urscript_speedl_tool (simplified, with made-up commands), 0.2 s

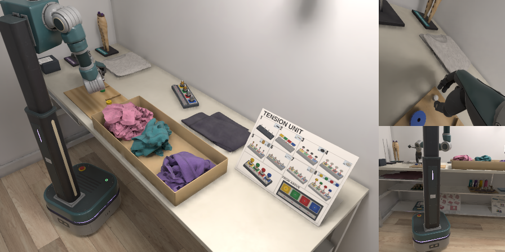R -585 986 1833, 0 100 -1, 47 1 88, 28, tips 15 25 125, 23 68 125, 6 68 125, -10 40 66, -22 39 60. Base. Camera 1827, 0 60 80, 100 0 0

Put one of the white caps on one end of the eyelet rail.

speedl(in_tool([0.001, -0.008, 0.044, 0.00, 0.00, 0.00]), a=5)
rq_move(180)
set_thumb([0.000, 0.000, 0.000])
set_index([0.000, 0.000, 0.000])
set_middle([0.000, 0.000, 0.000])
set_ring([0.000, 0.000, 0.000])
set_little([0.000, 0.000, 0.000])
set_base([0.000, 0.000, 0.00])
